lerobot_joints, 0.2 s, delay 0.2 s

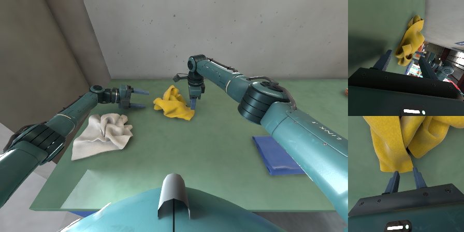R joints 80 -1 -80 26 77 -86 -63, 632 -93 845, 0 0 -100, 100 -2 0, 36. L joints 58 24 -49 36 123 -67 -2, 654 148 857, 27 -90 -36, 10 -34 93, 72. Torso joints 355. Base. Head 0 45. Camera 110 0 1285, 71 0 -71, 0 -100 0
{"right_j1.pos": 80.3, "right_j2.pos": -0.6, "right_j3.pos": -80.4, "right_j4.pos": 25.8, "right_j5.pos": 77.1, "right_j6.pos": -85.7, "right_j7.pos": -63.0, "right_grip.pos": 33, "left_j1.pos": 58.4, "left_j2.pos": 23.8, "left_j3.pos": -48.8, "left_j4.pos": 35.7, "left_j5.pos": 123.3, "left_j6.pos": -67.3, "left_j7.pos": -1.5, "left_grip.pos": 65, "t1.pos": 354.8, "forward.pos": 0.0, "left.pos": 0.0, "turn_left.pos": 0.0, "pan.pos": -0.1, "tilt.pos": 45.1}

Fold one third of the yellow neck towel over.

{"right_j1.pos": 80.3, "right_j2.pos": -0.6, "right_j3.pos": -80.3, "right_j4.pos": 25.7, "right_j5.pos": 77.1, "right_j6.pos": -85.7, "right_j7.pos": -63.0, "right_grip.pos": 33, "left_j1.pos": 60.5, "left_j2.pos": 17.2, "left_j3.pos": -46.1, "left_j4.pos": 24.9, "left_j5.pos": 125.3, "left_j6.pos": -69.6, "left_j7.pos": -7.8, "left_grip.pos": 73, "t1.pos": 354.8, "forward.pos": 0.0, "left.pos": 0.0, "turn_left.pos": 0.0, "pan.pos": -0.1, "tilt.pos": 45.0}
